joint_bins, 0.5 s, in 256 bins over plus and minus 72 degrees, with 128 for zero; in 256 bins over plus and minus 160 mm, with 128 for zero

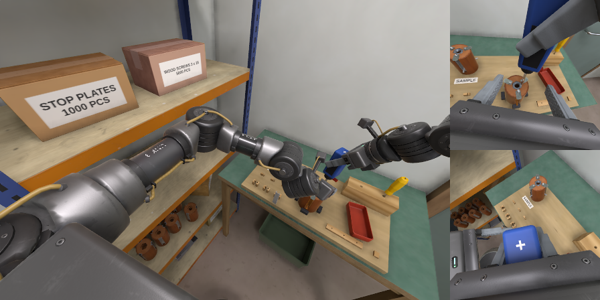R joints 105 34 -110 94 -42 7 100, 650 -143 323, 34 47 -82, 81 -58 0, 42. L joints 84 2 -100 94 -39 -51 128, 602 -126 256, 70 -44 -57, -53 -85 0, 82. Torso joints 925. Base. Camera 127 34 739, 67 31 -67, 41 -91 0

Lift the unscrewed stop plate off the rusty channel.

123 126 126 103 120 109 160 74 119 104 142 89 75 144 167 74 129 128 128 128
